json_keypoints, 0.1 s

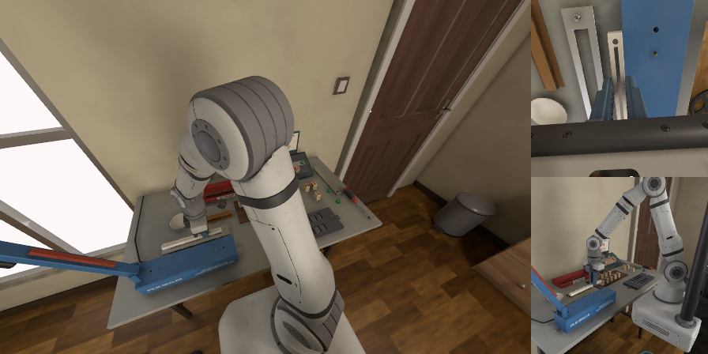R 405 221 126, 2 0 -100, -100 -2 -2, 13. Base. Camera 2 123 724, 70 -24 -67, -33 -94 0
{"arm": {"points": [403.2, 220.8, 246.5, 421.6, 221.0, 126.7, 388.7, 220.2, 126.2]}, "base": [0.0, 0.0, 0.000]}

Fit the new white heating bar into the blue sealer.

{"arm": {"points": [362.4, 242.3, 238.3, 373.6, 243.5, 118.4, 353.6, 243.1, 118.2]}, "base": [0.2, 0.0, 0.000]}
